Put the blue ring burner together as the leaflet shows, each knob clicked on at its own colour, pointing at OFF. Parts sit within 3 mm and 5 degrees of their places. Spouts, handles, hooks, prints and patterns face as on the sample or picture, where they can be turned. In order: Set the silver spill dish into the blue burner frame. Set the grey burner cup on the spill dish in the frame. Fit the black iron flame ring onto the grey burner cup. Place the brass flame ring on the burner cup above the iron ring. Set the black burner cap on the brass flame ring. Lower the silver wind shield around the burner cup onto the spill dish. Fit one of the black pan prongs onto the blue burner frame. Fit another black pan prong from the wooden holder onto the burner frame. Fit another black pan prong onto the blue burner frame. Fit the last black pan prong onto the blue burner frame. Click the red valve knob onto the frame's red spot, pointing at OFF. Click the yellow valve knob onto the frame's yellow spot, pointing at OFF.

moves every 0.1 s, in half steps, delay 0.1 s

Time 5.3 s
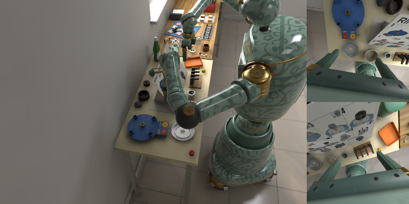C548 R535720540500600500536500593110e584647591 L506716455499600500535500594110e519674385

hold
R502492500 L502492500e502476498
R502476500e506484499 L502476500e507438494
R502460500500500502500e509472496 L502460500500500502500e511414495
R502456500e509464494 L502456500e514416497
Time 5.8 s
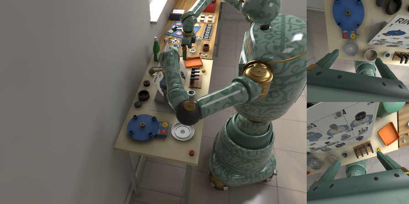C548 R535716540500600500536500593110e584646591 L506713455499600500535500594110e520669385

R502466500e507468494 L502464500e512430499
R500480500500500498500 L498478498e508448500
R498496500 L500496500500500498500e502474502
L500502500
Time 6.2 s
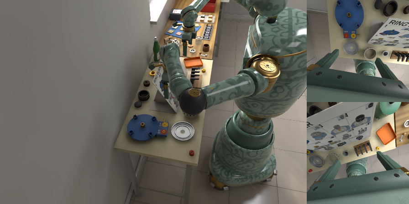C548 R535710539500600500536500593110e586640589 L506707455499600500535500594110e522653384

R500498500
hold
hold
R506510490500506500500
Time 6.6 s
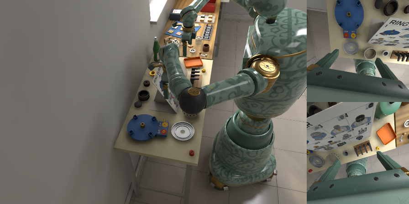C548 R535710539500600500536500593110e585640589 L506707455500600500535500594110e522653385

R511524477500512500500
R521542456500522500500
R530558440500530500469
R534570431500534500500
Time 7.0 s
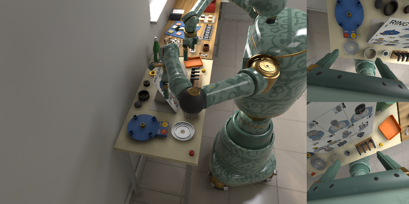C548 R538717533500600500547500588110e583643588 L506707455500600500535500594110e522653385

R535576425500536502460
R537576424500538502464
R537574426498540500460
R539576424498540500470
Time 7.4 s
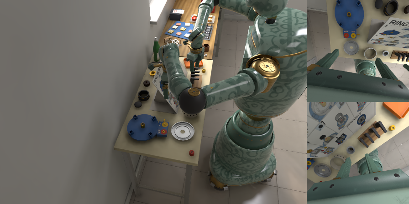C548 R545733518500600501568499573028e574653581 L506707455500600500535500594110e522653385

R537576424498538500500
R534572429500536500500
R532566433500536500500
R524550450498526502500
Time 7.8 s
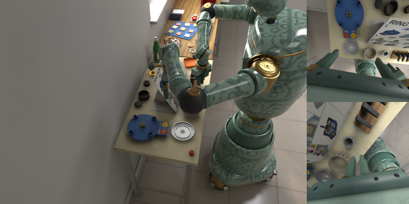C548 R552749502501600501586499552013e567668570 L506707455500600500535500594110e522653385

R515532468498516502500
R509514486500508500500
hold
hold
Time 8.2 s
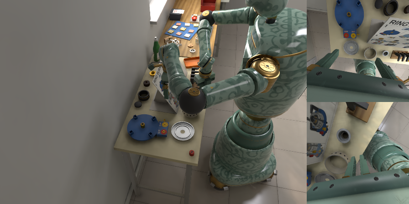C548 R555755496500600500591500542013e565676563 L506707455500600500535500594110e522653385

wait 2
B500500501
B502500507
B506499518
B510498533
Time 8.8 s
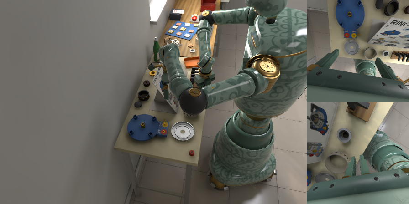C548 R554755495500600500590500543013e564676563 L506707454500600500534500594110e523653384

B513498546
B516498557
B519497564
B522497572
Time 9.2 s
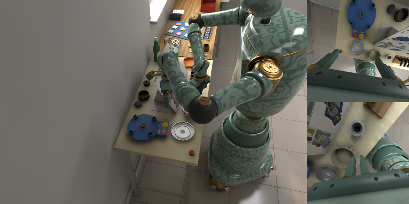C548 R546755487500600500583500556013e548676557 L504707439500600500520500598110e529653374

B523497576
B523497577
B522497575
B521498572
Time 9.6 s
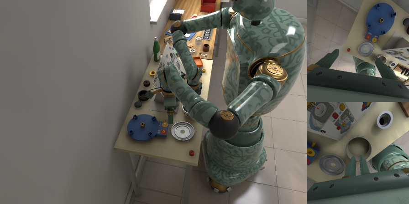C548 R534755470500600500567500575013e517676536 L505707413500600500495500600110e548653355

B519498567
B517498558
B514498547
B510498534
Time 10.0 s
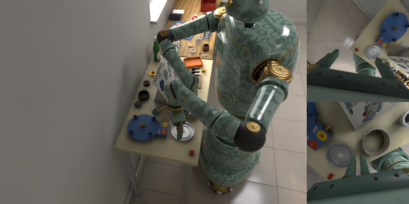C548 R529755457500600501554500584013e503676522 L509707396500600500479500598110e560653347

B506499521
hold
hold
hold
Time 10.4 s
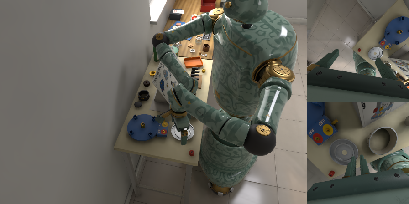C548 R528755453500600500550500587013e497676514 L511707391500600500474500597110e566653344

hold
hold
R500508500
R500518500
R500534498500498500500
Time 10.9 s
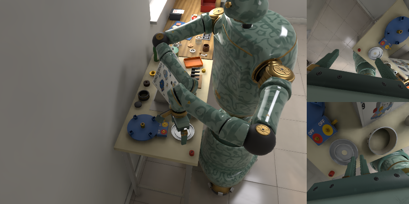C548 R528756453500600500550500587013e497676514 L511707392500600500474500597110e566653344

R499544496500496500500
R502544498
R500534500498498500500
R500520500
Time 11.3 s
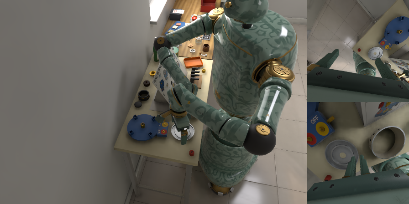C548 R528764453500600501548499588013e499681513 L511707392500600500474500597110e566653344

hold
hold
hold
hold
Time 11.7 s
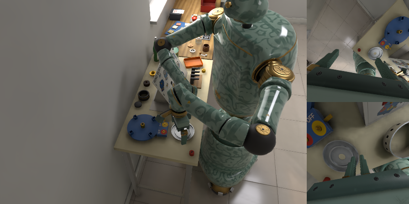C548 R528767453500600500548500588013e499683513 L511707392500600500474500597110e566653344

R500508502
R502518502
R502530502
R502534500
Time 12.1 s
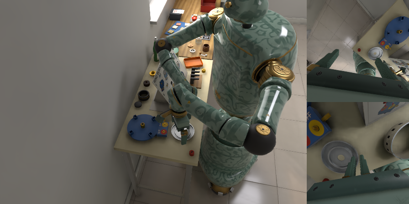C548 R528771453500600500548500588013e500685513 L511707392500600500474500597110e566653344

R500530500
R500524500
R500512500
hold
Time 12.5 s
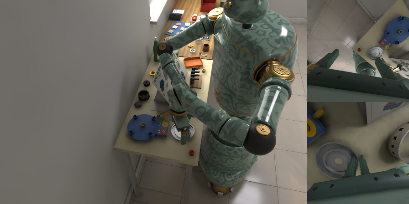C548 R528776453500600500548500588013e501688513 L511707392500600500474500597110e566653344

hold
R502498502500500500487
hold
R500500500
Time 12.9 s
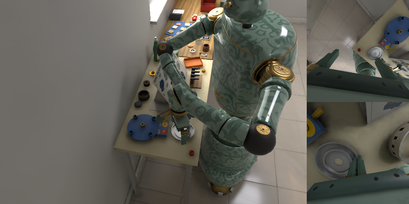C548 R528776453500600500548500588002e502688513 L511707392500600500474500597110e566653344

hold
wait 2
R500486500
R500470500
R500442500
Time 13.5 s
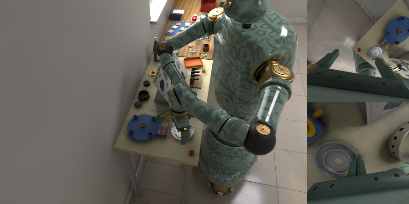C548 R528775453500600500548500588002e501688513 L511707392500600500474500597110e566653344

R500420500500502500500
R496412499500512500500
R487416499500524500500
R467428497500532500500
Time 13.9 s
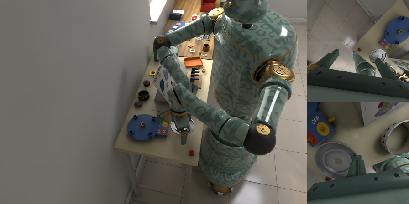C548 R528760453500600500551500586002e498679514 L511707392500600500474500597110e566653344

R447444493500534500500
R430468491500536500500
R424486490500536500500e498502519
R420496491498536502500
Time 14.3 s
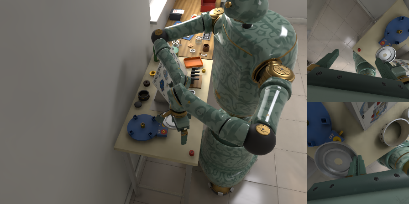C548 R516748451501600501573499569002e496672519 L511707392500600500474500597110e566652344

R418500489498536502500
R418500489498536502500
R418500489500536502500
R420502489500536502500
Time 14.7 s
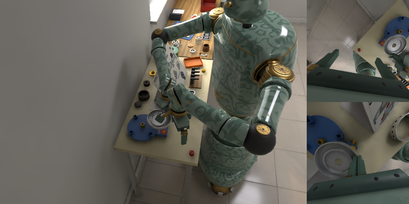C548 R498749450501600500588499547002e496673519 L511707392500600500474500597110e566652344

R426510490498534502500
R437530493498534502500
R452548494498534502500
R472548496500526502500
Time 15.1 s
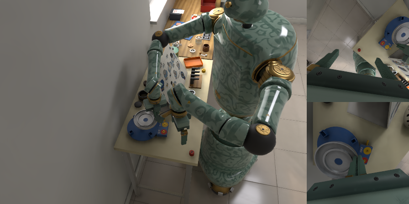C548 R485752448501600500597499526002e497676517 L511707392500600500474500597110e566652344

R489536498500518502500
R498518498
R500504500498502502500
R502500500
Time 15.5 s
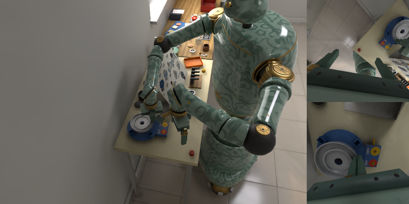C548 R481760447501600500599499512002e499681514 L511707392500600500474500597110e566652344

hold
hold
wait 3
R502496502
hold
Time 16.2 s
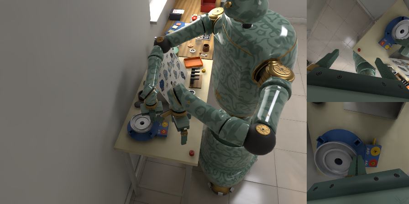C548 R481760447500600500599500512002e499681514 L511707392500600500474500597110e566652344

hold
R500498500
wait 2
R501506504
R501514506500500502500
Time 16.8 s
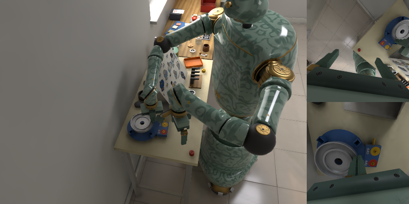C548 R481760448500600500599500512002e499681514 L511707392500600500474500597110e566652344

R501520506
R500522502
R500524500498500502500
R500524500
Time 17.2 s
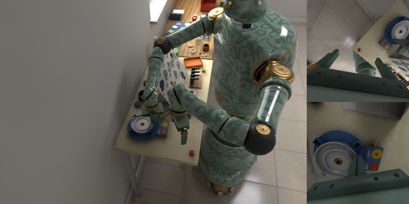C548 R481765448499600500599500512002e500684514 L511707392500600500474500597110e566652344

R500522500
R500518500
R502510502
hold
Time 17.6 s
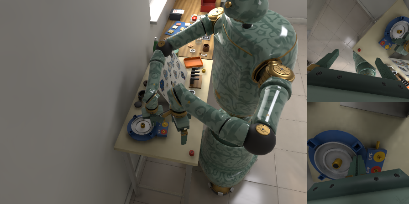C548 R481769448499600500599501512002e501687513 L511707392500600500474500597110e566652344

hold
R500504500500500500510
hold
hold
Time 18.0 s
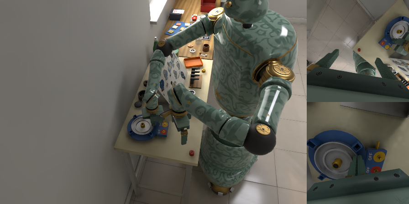C548 R481769448499600500599501512013e501687513 L512707392499600500474500597110e566652344

R500500500500500500500
R500490502
R502476502
R521468503504504501500
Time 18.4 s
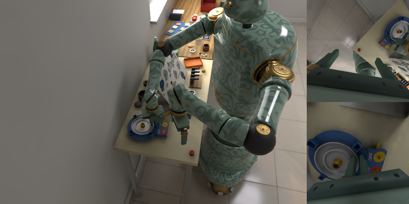C548 R481768448499600500599501512012e501687513 L511707392500600500474500597110e566652344

R556466512508508500500
R585468524513510501500
R600470533516512500500
R602476545518514500516e494492511
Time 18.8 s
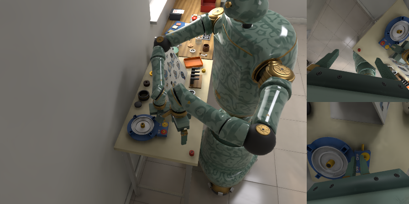C548 R494761452498600506600501506012e499682516 L511707392500600500474500597110e566652344

R602484555518516498500
R599492566518516498517
R591496578518516498500
R584498586518514498515
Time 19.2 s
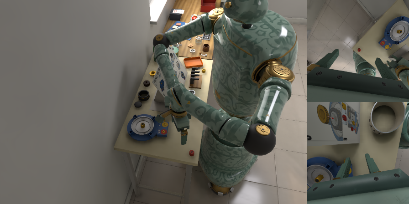C548 R517759466500598520600501494044e498681521 L511707392500600500474500597110e566653344

R576498594520514496500
R569498599520514496510
R564500603518516496500
R558502606518516496500
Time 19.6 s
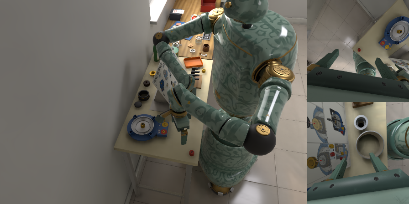C548 R531758486505595532599500484069e498682530 L511707392500600500474500597110e566653344

R552506605518514496500
R541510593518512496500
R526512572513510495500
R514508546507506496500
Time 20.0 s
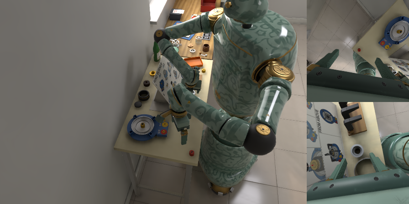C548 R539760503510591540597500476069e499684538 L511707392500600500474500597110e566653344

R507504523504502499500
hold
hold
hold
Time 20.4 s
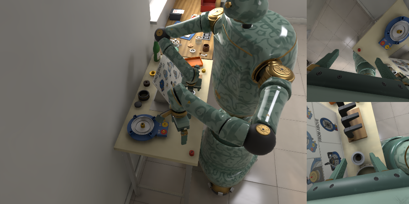C548 R541761508511590542597500474069e500685542 L511707392500600500474500597110e566653344

hold
R500512502
R499526504
R499536504
R499540504
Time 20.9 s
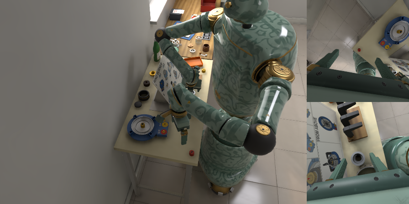C548 R540764508511590543597500474069e500686542 L511707392500600500474500597110e566653344

R500538502
R500530500e511522504
R500516500
hold
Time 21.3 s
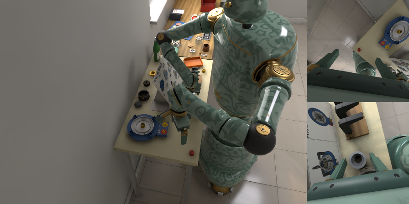C548 R540771508511590543597500474069e502691542 L511707392500600500474500597110e566653344

hold
R500500500500500500460
R500500500500500500460
R502500500500500500460
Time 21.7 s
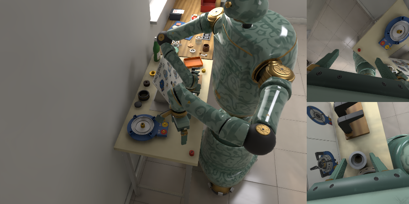C548 R540772508511590543597500474050e502691543 L511707392500600500474500597110e566652344

R502498500500500500490
R500498500500500500490
R500498502500500500490
hold
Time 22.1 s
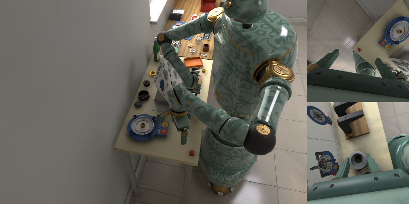C548 R540772508511590543597500474047e502691543 L511707392500600500474500597110e566652344

hold
R500500500
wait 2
R502484500
R500464500
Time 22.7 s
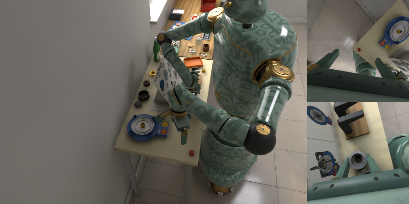C548 R540772509511590543597500474047e502691543 L511707392500600500474500597110e566652344

R500434498500498500500
R497412495500492500500
R488410472500480500500
R476422448502468500500
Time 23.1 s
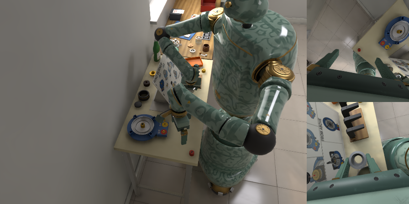C548 R539758507509590542598500478047e500684543 L511707392500600500474500597110e566652344

R465446424502462500500
R457466409500460500500
R454484402500460500500
R452494402500460500500
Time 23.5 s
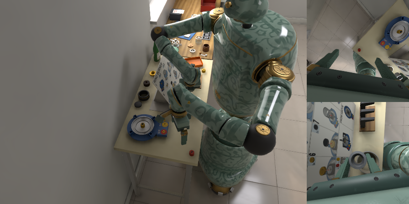C548 R531747491498590544600500506047e496673526 L511707392500600500474500597110e566652344

R446498403498460500500
R439498407498460500500
R430500413498460500500
R422500423498460500500e513482456
